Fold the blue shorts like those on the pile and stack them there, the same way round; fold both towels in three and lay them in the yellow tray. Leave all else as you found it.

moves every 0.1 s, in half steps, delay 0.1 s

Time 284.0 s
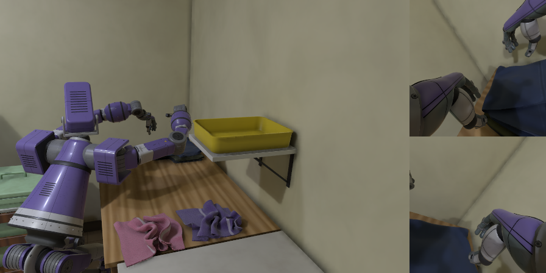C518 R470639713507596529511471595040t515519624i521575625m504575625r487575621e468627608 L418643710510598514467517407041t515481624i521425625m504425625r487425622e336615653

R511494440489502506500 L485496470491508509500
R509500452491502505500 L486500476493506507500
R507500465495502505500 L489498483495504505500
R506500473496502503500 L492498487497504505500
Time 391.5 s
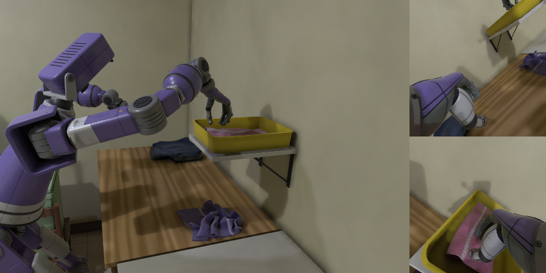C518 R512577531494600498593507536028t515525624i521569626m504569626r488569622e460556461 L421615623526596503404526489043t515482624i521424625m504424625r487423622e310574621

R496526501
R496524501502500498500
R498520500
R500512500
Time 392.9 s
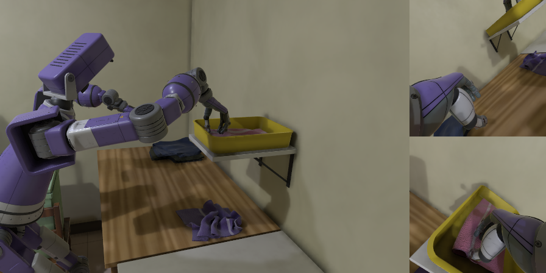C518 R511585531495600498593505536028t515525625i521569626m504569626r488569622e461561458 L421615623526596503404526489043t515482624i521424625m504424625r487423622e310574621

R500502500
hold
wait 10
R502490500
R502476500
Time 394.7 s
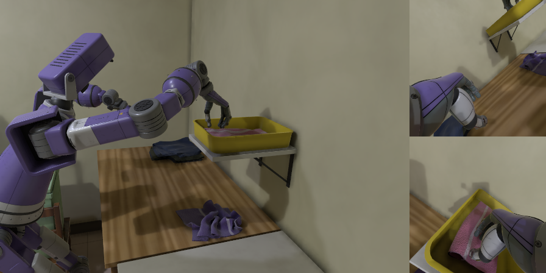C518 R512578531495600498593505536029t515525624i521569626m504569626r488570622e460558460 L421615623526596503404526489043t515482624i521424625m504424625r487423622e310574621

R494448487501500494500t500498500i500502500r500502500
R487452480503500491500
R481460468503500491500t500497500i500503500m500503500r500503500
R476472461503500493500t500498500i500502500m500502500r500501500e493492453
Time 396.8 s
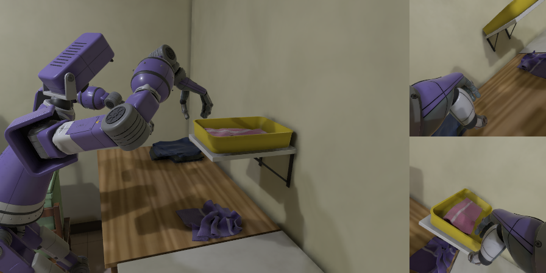C518 R492564500507600503594493532041t515519624i521575626m504575626r488575622e451557428 L427619614523597503404523487042t515481624i521424625m504425625r487424622e319576625

R474534451498508502500 L545544422499494506500t500502500i500499500m500501500
R486556462499508504500 L543548423499496506500m500501500
R489574469499506504500 L541548425499496506500i500499500
R492588475499506504500 L538548428499494506500
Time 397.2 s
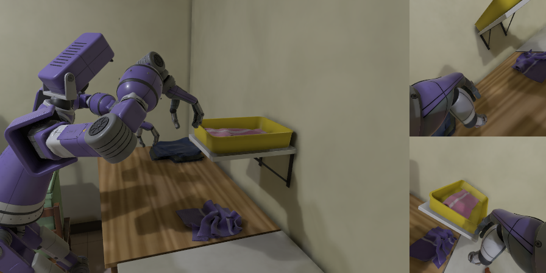C518 R486571489506600501596494528041t515519624i521575626m504575626r488575622e445561417 L436628598518598503403519483039t515480624i521425625m504426625r487424622e338582631

R493596481500506502500 L538548428499494504500e603538499
R496598488500506502500 L538548432499494504500
R499600494500506502500e483528478 L540546431499496504500
R500598500499506504500 L541544433499496506500
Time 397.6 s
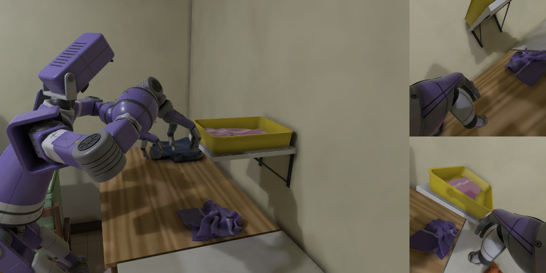C518 R484593485504600501597496523041t515519624i521575626m504575626r488575622e440571409 L444639581514599503403514478041t515481624i521426625m504426625r487424622e364593630

R500598502 L539540435499494506500
R501600504500504502500 L539538437499494504500
R501600506500504502500 L539536439499496504500
R499600508500504502500 L538534442499496504500e574528454
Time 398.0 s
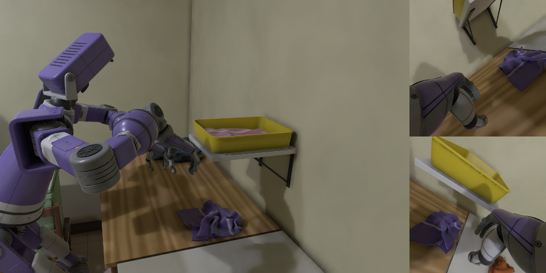C518 R484611485502600500598498520041t515519624i521575626m504575626r488575622e439576408 L451647570510599502404511475041t515481624i521426625m504426625r487424622e378599624

R499600508500504502500 L538532444499494504500
R501600508500504502500e507526507 L541532447499494504500
R501598510500504502500e513524516 L541536449499496504500
R504598514500504500500 L543538451499496504500
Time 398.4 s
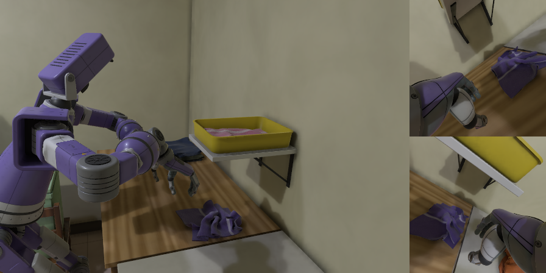C518 R484632487501600500599500517041t515519624i521575626m504575626r488575622e440582409 L459654558507600502405507471041t515481624i521426625m504426625r487424622e392605615

R509598517500504500500 L545540453499494504500
R515594522 L548538458499494504500
R523590529500502500500 L549538462499496504500
R525578531 L546532471499496504500e534510456
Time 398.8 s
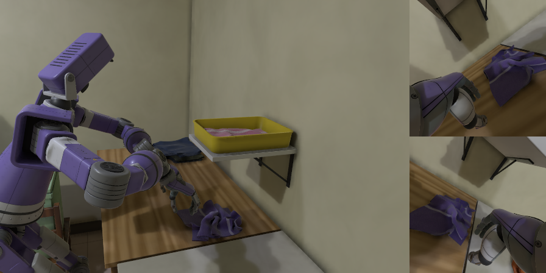C518 R486652490500600500599500515041t515519624i521575626m504575626r488575622e444589414 L469662548503600501406503467041t515481624i521426625m504426625r487424622e402611603

R525564529 L539528478498496502500e527504464
R517550522 L532520483
R512532514 L521516489498498500500
R507518507 L509510495
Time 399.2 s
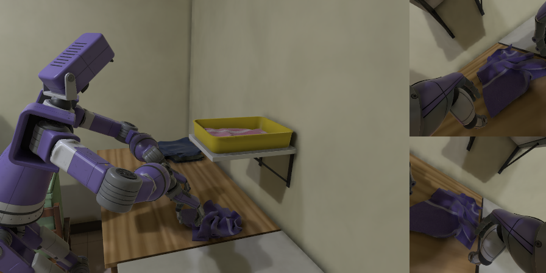C518 R491666496500600500599500514041t515519624i521575626m504575626r488575622e448596422 L477668543500600500406501465041t515481624i521426625m504426625r487424622e408612595

R503504504 L504502499500500500500
hold
hold
hold
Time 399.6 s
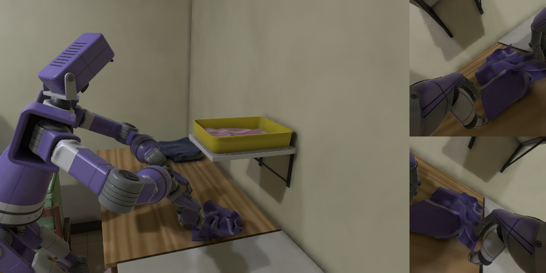C518 R491669497500600500599500514041t515519624i521575626m504575626r488575622e449598423 L478669542500600500406500465041t515481624i521426625m504426625r487424622e409613593

hold
hold
R502498498
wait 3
R498506500 L500504500
R498512498500502500500 L500508500
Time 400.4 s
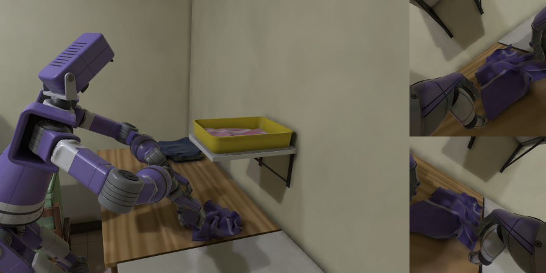C518 R492668497500600500599500514041t515519624i521575626m504575626r488575622e449597423 L478669542500600500406500465041t515481624i521426625m504426625r487424622e409613593

R498518498e503502504 L502514500500502500500
R500520498 L502516500
R500522498 L502520498500504500500
R500524498 L502520498
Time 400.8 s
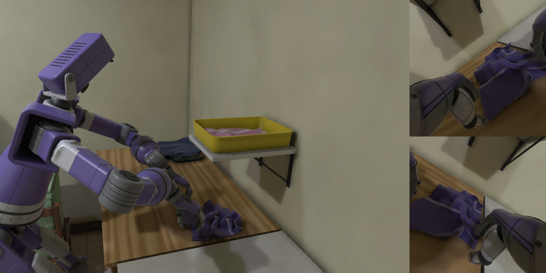C518 R491672496500600500599500513041t515519624i521575626m504575626r488575622e449598423 L478671542500600500406500466041t515481624i521426625m504426625r487424622e408614593

R500524500 L502518498500504500500
R500524500 L502516498
R500524500 L502514498500502500500
R502524500 L502514498500502500500
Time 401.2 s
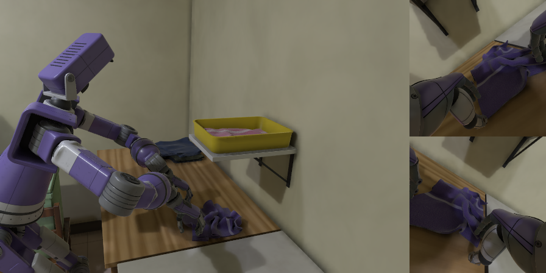C518 R491677496500600500599500513041t515519624i521575626m504575626r488575622e449601424 L479675542500600500405500468041t515481624i521426625m504426625r487424622e408615592

R508518501 L504514497
R514512502 L504514497500502500500
R520506501 L504512497
R522504501 L502510498
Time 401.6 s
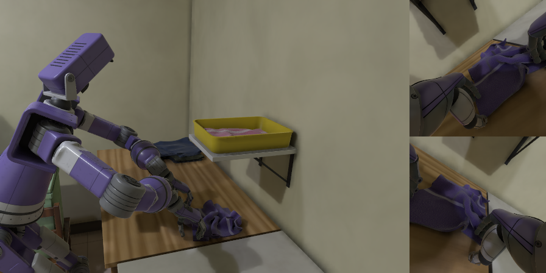C518 R493680496500600500599500513041t515519624i521575626m504575626r488575622e449602426 L479678541500600500405500469041t515481624i521426625m504426625r487424622e408617591

R522502501m499500500 L502508498
R518500501 L500506500
R514500502m499501500
R510502502i499500500
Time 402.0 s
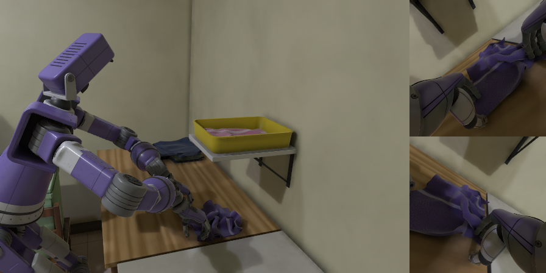C518 R497681496500600500599500513040t515519624i521574626m504574625r488575622e450603427 L480680541500600500405500469041t515481624i521426625m504426625r487424622e408618590

R506502501i499500499
Rm500501500
hold
Ri500501500
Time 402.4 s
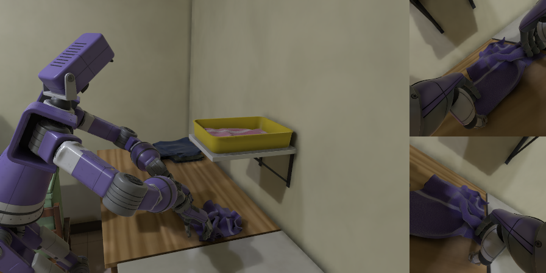C518 R498681497500600500599500513040t515519624i520574625m503574625r488575622e450603428 L480680541500600500405500469041t515481624i521426625m504426625r487424622e408618590

Rm501502500
hold
Ri501501501
hold
Rm500501501
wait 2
R500502500 L500502500
R500504500
Rm500500501 L500504500
hold
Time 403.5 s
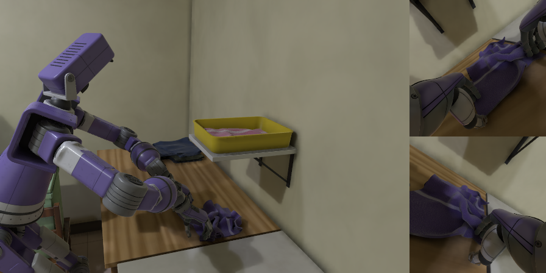C518 R498681497500600500599500513041t515519624i521575626m504575625r488575622e450603428 L480680541500600500405500469041t515481624i521426625m504426625r487424622e408618590

L500504500
Rm499500500
R496504501
R492504499 L502502500
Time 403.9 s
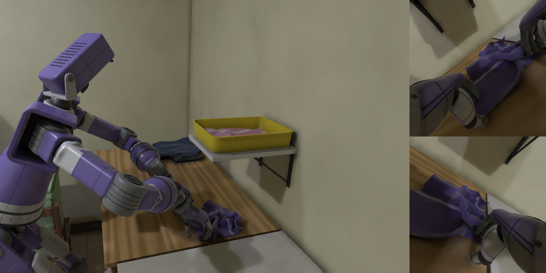C518 R498681497501600500599499513041t515519624i521575626m504575626r488575622e450603428 L480681541500600500405500469041t515481624i521426625m504426625r487424622e407618590

R487504496
R483504492i500500499 L500502500
R478504491
R476504489 L500502500
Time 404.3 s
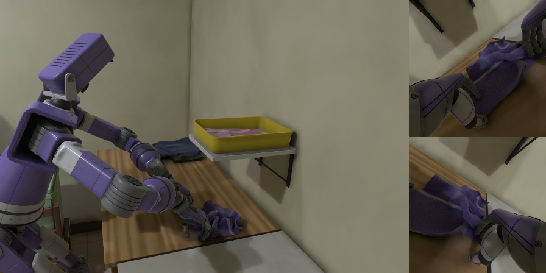C518 R496681496501600500599499513041t515519624i521575626m503575626r488575622e449603427 L480681541500600500405500469041t515481624i521426625m504426625r487424622e408618590

R476504489m501499500
R476504489i500500501 L500502500
R474504490 L500502500
R474504490m500499499
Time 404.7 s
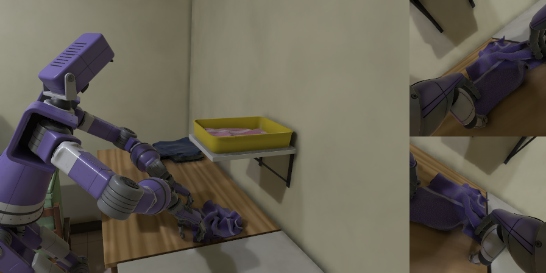C518 R492681494501600500599499513041t515519624i521575625m504575626r488575622e448603424 L480681541500600500405500469041t515481624i521426625m504426625r487424622e407618590

R476504491 L500502500
R481504493m500498500 L500504500
R485504494 Li500499500
R489504496
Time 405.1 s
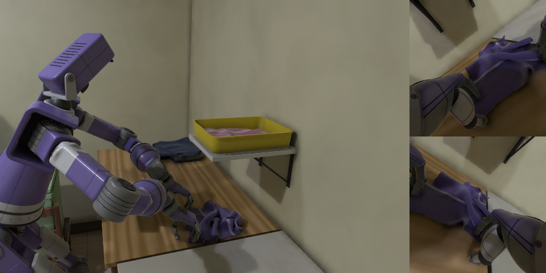C518 R487681493501600500599499513041t515519624i521575626m504575625r488575622e446603421 L480681541500600500405500469041t515481624i521426625m504426625r487424622e407618590

hold
L500502500m500499500
Ri499499499
Lm500499501
hold
R500500498
R500494498502500500500
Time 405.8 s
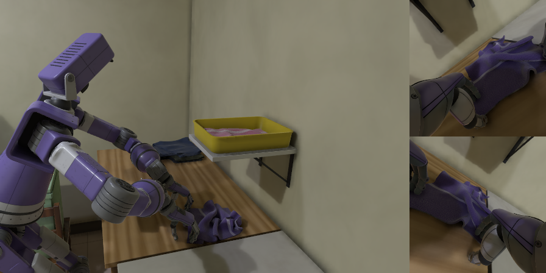C518 R486681492501600500599499513040t515519624i520574625m504574625r488575622e445603421 L480681541500600500405500469041t515481624i521425625m504425625r487424622e407618590

R500490500502500498500t500502500i501501501r500496500
R504490501501500494500t501512498i500495500m500497499r500494500 Li501499501
R507494503501502492500t500502500i500499500m500498500r500498500
R509498503501502492500t500502500i500499500m500499500r500497500
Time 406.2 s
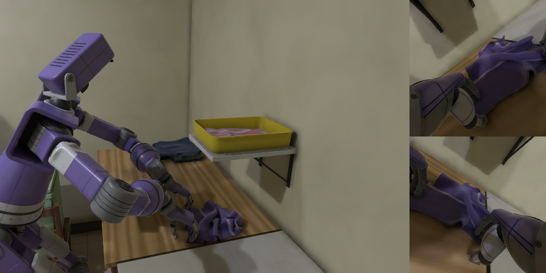C518 R486680492503600501599497513036t515522624i521574625m504573625r488572622e445603420 L480681541500600500405500469041t515481624i521425625m504425625r487424622e407618590

R509500503501502494500t501511498i500493499m500496500r500496500
R508500501501500494500t500501500i500499500m500498500r500498500 Lm500499500
R506500501501500492500t500502500i500496500m500496500r500495500
R507500503501502492500t499500501i500497500m500496500 Li500499500
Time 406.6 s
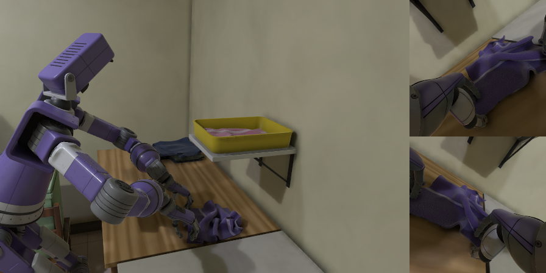C518 R488679493508600501599492512023t516530623i521568625m504569625r488568622e445604421 L480681541500600500405500469041t515481624i521425626m504425626r487424622e407618590

R507500503501502492500t500502501r500495500
R509500503501502492500i500496500m500496500r500496500
R508502501501502492500t500503500i500497500m500496500r500495500
R507502503501502494500t500504500i500497501m500496501r500496500
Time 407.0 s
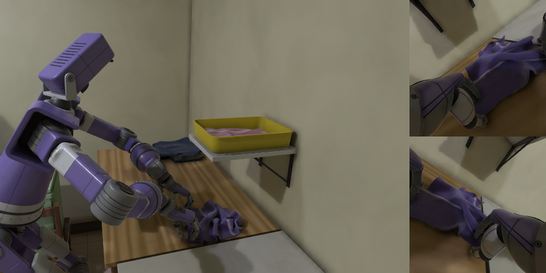C518 R490679493514599501598486511020t515529624i521565625m504565625r488563622e445605421 L480681541500600500405500469041t515481624i521425626m504425625r487424622e407618590

R506500501501500494500t500505500i500497500m500496500r500495500 Li500499499
R508500501501500492500t500504500i500496500m500495500
R506504501501502494500t500505500i500495500m500495500
R502510502i500496500
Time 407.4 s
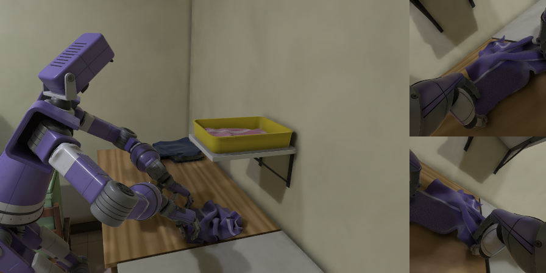C518 R491679494519598502598481510011t515534624i521561625m504560625r488558622e445606422 L480681541500600500405500469041t515481624i521425625m504425625r487424622e407618590

R500508500t500505498i500497499m500499499r500497500
R500506500t501517494i500491497m500495498r500495500
Rt500502500i500499500m500499500r500497500 Li500500501
Rt501506498i500496499m500497499r500497500
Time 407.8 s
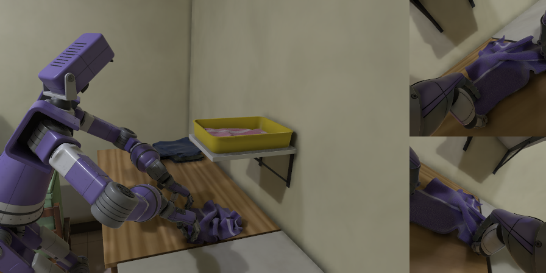C518 R492681494520598502598480509000t516542623i521555624m504556625r488554622e444607422 L480681541500600500405500469041t515481624i521425625m504425625r487424622e407618590

Rt502513494i499491496m500496498
Rt500495502i500501501m499501501r500504500
Rm499503502 Li499500500
R502502500
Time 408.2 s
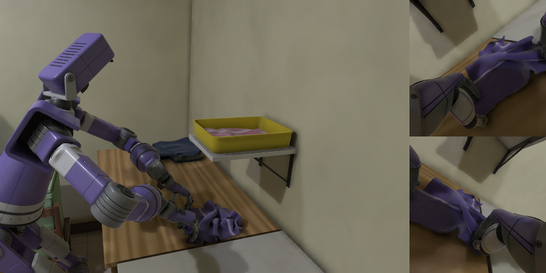C518 R492681494520598502598480509000t515543623i521555625m504554624r488554622e444608422 L480681541500600500405500469041t515481624i521425626m504425625r487424622e407618590

Rm500502501
R500504500t500498500
R500504500t500498500
Rt500497500
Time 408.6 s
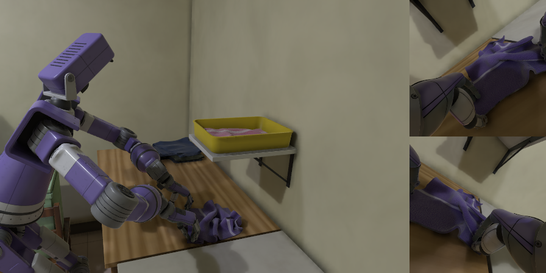C518 R492681494520598502597480509001t515540624i521556626m504556625r488557622e444608422 L480681541500600500405500469041t515481624i520425625m504425625r487424622e407618590

Rt499497500 Li501500500
hold
Rt499497501m501502500
hold
Rt500497501
hold
Rt500496501
R502504500500498502500t500493501i500502500m499504501r500502500
R504504501499498506500
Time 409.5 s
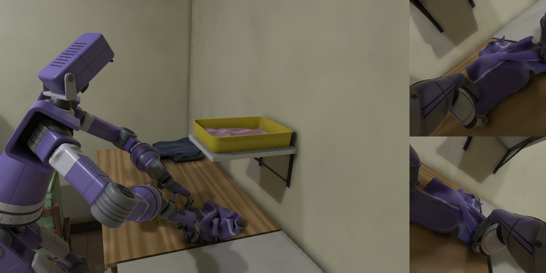C518 R492681494520598502598480509002t515539624i521556626m505556625r488557622e444608422 L480681541500600500405500469041t515481624i521425625m504425625r487424622e407618590

R506502501497500509500t500490501i500504500m499506501r500504500
R508502501498500510500t500490501m500506501
R508502499499500508500t500488501i500505500m500508501r500504500
R506502499499500506500
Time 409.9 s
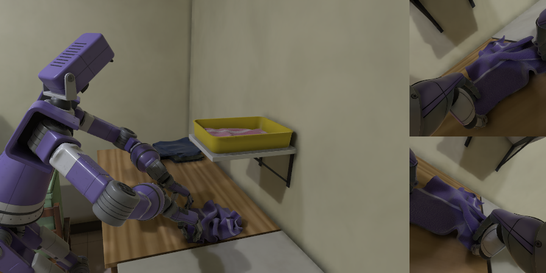C518 R493681494514599501598486510012t515533624i521560625m504561625r488561622e445607423 L480681541500600500405500469041t515481624i521425625m504425625r487424622e407618590

R506504499499500506500t500489501i500505500m500507501r500504500
R506504501499500506500i500503500
R506502499t500489501i500504500m500507500r500504500
R504504499501500504500
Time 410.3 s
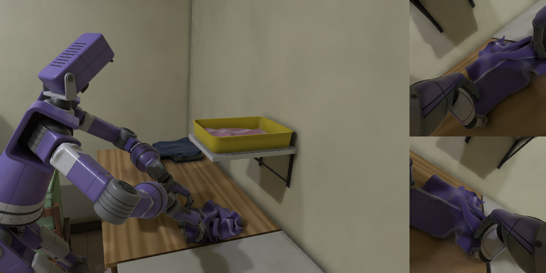C518 R494681494511599501599489510024t515526624i521565625m504567626r488565622e446606423 L480681541500600500405500469041t515481624i521425625m504425625r487424622e407618590

R504504499t501490501i500504500m500507500r500504500
R506504499499500504500r500503500
R506504499t501490500i500504500m500505500r500505500
R506504501t500492500
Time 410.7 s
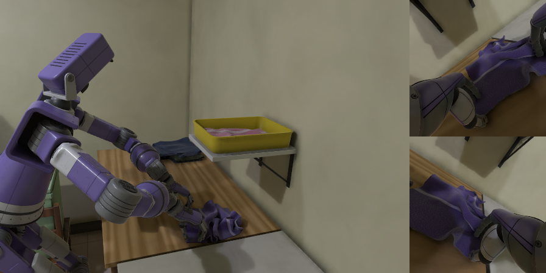C518 R495681494508600501599492510035t515521625i521569625m504574625r487569622e447605424 L480681541500600500405500469041t515481624i521425625m504425625r487424622e407618590

R504504499500500502500
R502502500t500499500i500498500r500499500
Rt501514498i500492498m500497499r500495500
Rt502527494i500486497m500493499
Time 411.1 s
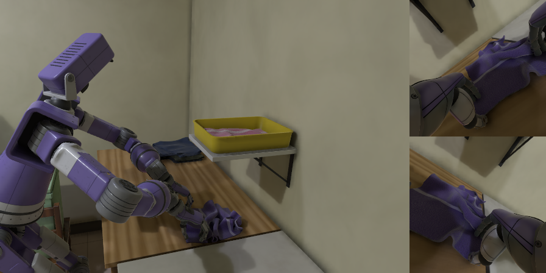C518 R496681494507600501599493510039t515518624i521570625m504575625r487571622e447605424 L480681541500600500405500469041t515481624i521425625m504425625r487424622e407618590

Rt503535489i500483495m500490498 Li499500500
Rt502521493i500489497r500497500
R500500500t499481505i500514503m500502501r500504500
Rm500505502r500505500
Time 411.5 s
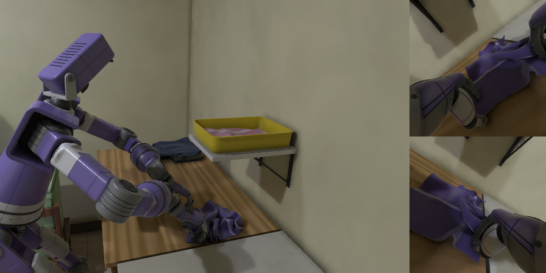C518 R496681494507600501599493510000t517546618i521556622m504566623r487566622e447605424 L480681541500600500405500469041t515481624i520425625m504425625r487424622e407618590

Rm500505502
Rt499490502 Li501500500
Rt499493501
hold
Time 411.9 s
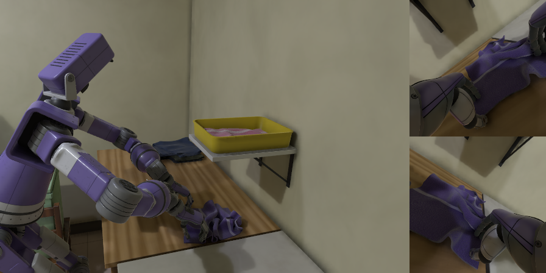C518 R496681494507600501599493510031t515524624i521571625m504571625r487572622e447605424 L480681541500600500405500469041t515481624i521425625m504425625r487424622e407618590

Rt499495500
Lm499500501
Rt500496500i500501500m500501500r500501500
R498496500500500502500
R496492499499500504500t500495501i500502500m500502500r500502500
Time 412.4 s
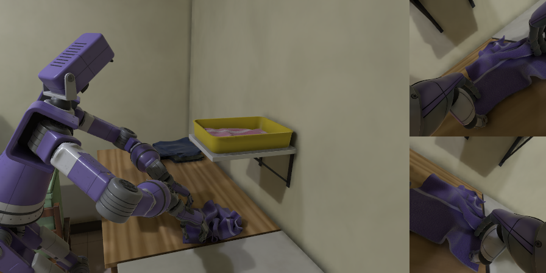C518 R496681494507600501599493510035t515521624i521572625m504571625r487572622e447605424 L480681541500600500405500469041t515481624i521425625m504426626r487424622e407618590

R494490499499500506500m500502500 Lm500499500
R488490498499500506500t500499500i500502500m500502500r500502500
R483494496499500506500t500502500
R483498494m500501500
